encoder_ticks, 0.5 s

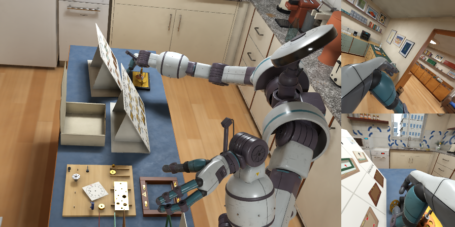R joints 46 52 -25 58 9 -64 110, 750 -844 62, 46 -16 -87, -16 -98 10, 27, tips 24 23 136, 25 87 135, 9 54 92. L joints 29 52 42 135 25 -104 91, 470 636 609, 90 3 -44, -2 -99 -11, 119, tips 21 14 152, 30 -130 154, 6 -130 154. Torso joints 551. Base. Camera 520 1418 1396, -3 -81 -58, -99 -7 15
2569,2636,1765,2709,2148,1320,3294,27,24,23,136,25,87,135,9,54,92,2376,2641,2524,3584,2332,862,3080,119,21,14,152,30,-130,154,6,-130,154,551,0,0,2048

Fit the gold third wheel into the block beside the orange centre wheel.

2579,2624,1759,2700,2124,1292,3312,24,24,26,133,25,84,135,9,55,92,2376,2641,2524,3585,2332,862,3080,119,21,13,152,30,-130,154,6,-130,154,551,0,0,2048
